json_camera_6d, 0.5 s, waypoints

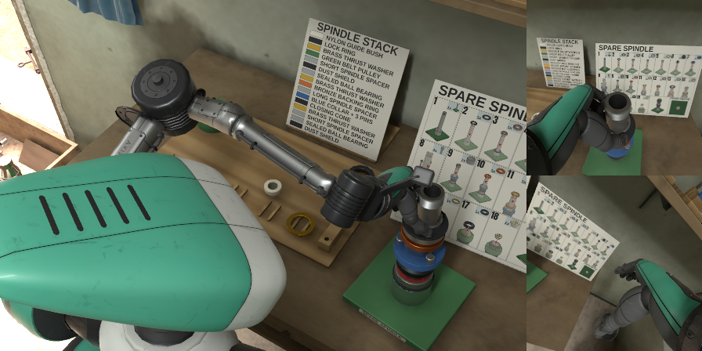R 461 86 761, 6 66 75, 59 -63 50, 96, tips 15 -12 123, 21 106 124, 4 106 125, -13 107 122, -28 104 102. L 262 63 1014, 62 58 53, -16 75 -64, 29, tips 16 -15 124, 15 -74 125, 7 -45 63, -10 -43 56, -22 -42 51. Base. Camera 1050, -5 -67 -74
{"right": {"position": [0.461, 0.086, 0.761], "rotation": [-0.807, -0.410, 0.424, 0.587, -0.634, 0.504], "gripper": 0.096, "thumb": [0.015, -0.012, 0.123], "index": [0.021, 0.106, 0.124], "middle": [0.004, 0.106, 0.125], "ring": [-0.013, 0.107, 0.122], "little": [-0.028, 0.104, 0.102]}, "left": {"position": [0.262, 0.063, 1.014], "rotation": [0.770, -0.314, -0.555, -0.160, 0.748, -0.644], "gripper": 0.029, "thumb": [0.016, -0.015, 0.124], "index": [0.015, -0.074, 0.125], "middle": [0.007, -0.045, 0.063], "ring": [-0.010, -0.043, 0.056], "little": [-0.022, -0.042, 0.051]}, "base": [0.000, 0.000, 0.000]}

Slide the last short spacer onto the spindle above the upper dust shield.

{"right": {"position": [0.461, 0.086, 0.761], "rotation": [-0.807, -0.410, 0.424, 0.587, -0.634, 0.504], "gripper": 0.096, "thumb": [0.015, -0.012, 0.123], "index": [0.021, 0.106, 0.124], "middle": [0.004, 0.106, 0.125], "ring": [-0.013, 0.107, 0.122], "little": [-0.028, 0.104, 0.102]}, "left": {"position": [0.262, 0.063, 1.014], "rotation": [0.771, -0.305, -0.559, -0.167, 0.750, -0.640], "gripper": 0.041, "thumb": [0.016, -0.005, 0.125], "index": [0.015, -0.085, 0.125], "middle": [0.007, -0.044, 0.067], "ring": [-0.010, -0.041, 0.058], "little": [-0.022, -0.041, 0.052]}, "base": [0.000, 0.000, 0.000]}
